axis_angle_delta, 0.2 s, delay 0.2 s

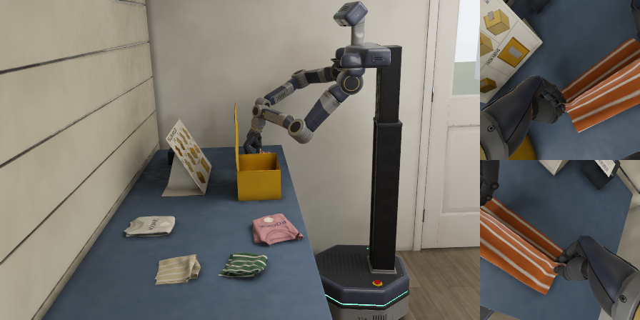R 535 -192 57, -36 -4 -93, 92 13 -36, 0, tips 13 41 125, 21 51 126, 3 51 126, -13 47 122, -28 49 109. L 525 9 62, -37 -1 -93, -93 -5 37, 0, tips 15 -45 122, 22 -56 125, 4 -57 124, -12 -53 122, -27 -56 109. Base. Camera 260 2282 728, 15 -95 -29, -99 -14 -4

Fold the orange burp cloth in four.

right position: 1.5 -0.1 -2.3; rotation: -0.24 0.97 -0.08 6.2; thumb: 0.4 1.5 -0.5; index: -0.1 -1.0 -0.4; middle: 0.1 -0.5 -0.2; ring: 0.0 0.0 0.0
left position: 1.7 0.1 -2.6; rotation: -0.14 0.99 0.00 6.1; thumb: 0.1 -0.5 -0.2; index: -0.1 0.5 -0.2; middle: 0.0 0.0 0.0; ring: 0.0 0.0 0.0; little: 0.0 -0.1 0.0
